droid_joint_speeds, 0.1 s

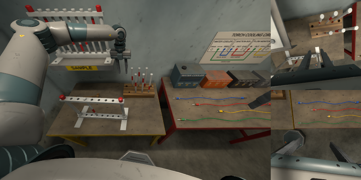R joints 6 101 4 117 105 -94 27, 411 -538 481, 0 0 -100, 0 -100 0, 128. L joints 103 32 -106 87 -77 83 -120, 663 186 392, -4 0 -100, 11 -99 0, 41. Torso joints 825. Base. Camera 132 10 827, 64 10 -76, 15 -99 0

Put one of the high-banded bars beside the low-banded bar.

[0.01, 0.00, 0.00, 0.00, 0.00, 0.00, 0.00, 0.00, -0.21, -0.56, 0.04, -0.85, 0.01, 0.00, -0.27, 0.68, 0.000, 0.000, 0.000, 0.00]
